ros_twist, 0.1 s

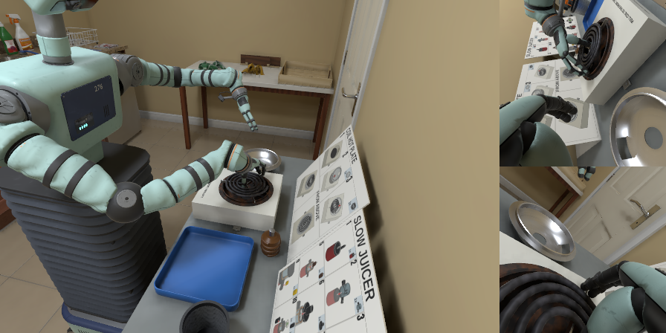R 545 130 855, 7 16 -98, 46 87 18, 79, tips 13 -7 104, 18 84 106, 3 86 106. L 479 397 935, 41 13 -90, -41 91 -6, 81, tips 13 22 97, 18 -100 98, 3 -100 99. Camera 679 -607 1398, -16 82 -55, 98 22 3

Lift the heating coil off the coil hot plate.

right_twist: {linear: {x: 0.000, y: 0.000, z: 0.000}, angular: {x: 0.00, y: 0.00, z: 0.00}}
right_gripper: {position: 0.072}
right_thumb: {thumb_x: 0.000, thumb_y: 0.020, thumb_z: 0.000}
right_index: {index_x: -0.001, index_y: -0.031, index_z: 0.000}
right_middle: {middle_x: 0.000, middle_y: -0.020, middle_z: 0.000}
left_twist: {linear: {x: 0.000, y: 0.000, z: 0.000}, angular: {x: 0.00, y: 0.00, z: 0.00}}
left_gripper: {position: 0.081}
left_thumb: {thumb_x: 0.000, thumb_y: 0.000, thumb_z: 0.000}
left_index: {index_x: 0.000, index_y: 0.000, index_z: 0.000}
left_middle: {middle_x: 0.000, middle_y: 0.000, middle_z: 0.000}
